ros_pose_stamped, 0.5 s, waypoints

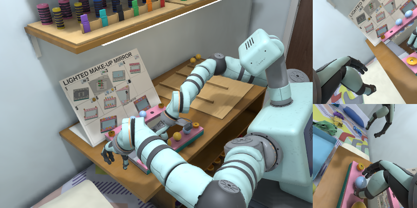R 454 246 65, 0 0 -100, 57 82 0, 41, tips 12 13 104, 18 67 105, 3 67 106. L 467 427 136, 0 -1 -100, -100 -8 1, 42, tips 12 -12 104, 18 -66 105, 3 -67 105. Base. Camera -12 803 754, 53 -64 -56, -79 -61 -5
right_pose: {position: {x: 0.4536, y: 0.2458, z: 0.0648}, orientation: {x: 0.300, y: 0.954, z: 0.001, w: 0.000}}
right_gripper: {position: 0.0412}
right_thumb: {thumb_x: 0.0123, thumb_y: 0.0128, thumb_z: 0.1043}
right_index: {index_x: 0.0181, index_y: 0.0665, index_z: 0.1051}
right_middle: {middle_x: 0.0029, middle_y: 0.0668, middle_z: 0.1058}
left_pose: {position: {x: 0.4673, y: 0.4266, z: 0.1363}, orientation: {x: 0.735, y: -0.678, z: 0.000, w: 0.004}}
left_gripper: {position: 0.0422}
left_thumb: {thumb_x: 0.0124, thumb_y: -0.0119, thumb_z: 0.1045}
left_index: {index_x: 0.0177, index_y: -0.0664, index_z: 0.1053}
left_middle: {middle_x: 0.0032, middle_y: -0.0672, middle_z: 0.1049}
base: {forward: 0.0000, left: 0.0000, turn_left: 0.000}

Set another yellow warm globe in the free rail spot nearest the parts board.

right_pose: {position: {x: 0.4539, y: 0.2461, z: 0.0892}, orientation: {x: 0.300, y: 0.954, z: 0.001, w: 0.000}}
right_gripper: {position: 0.0417}
right_thumb: {thumb_x: 0.0125, thumb_y: 0.0125, thumb_z: 0.1043}
right_index: {index_x: 0.0181, index_y: 0.0668, index_z: 0.1051}
right_middle: {middle_x: 0.0030, middle_y: 0.0669, middle_z: 0.1057}
left_pose: {position: {x: 0.4673, y: 0.4266, z: 0.1363}, orientation: {x: 0.735, y: -0.678, z: 0.000, w: 0.003}}
left_gripper: {position: 0.0416}
left_thumb: {thumb_x: 0.0122, thumb_y: -0.0128, thumb_z: 0.1046}
left_index: {index_x: 0.0176, index_y: -0.0664, index_z: 0.1053}
left_middle: {middle_x: 0.0032, middle_y: -0.0672, middle_z: 0.1050}
base: {forward: -0.0001, left: -0.0001, turn_left: 0.000}
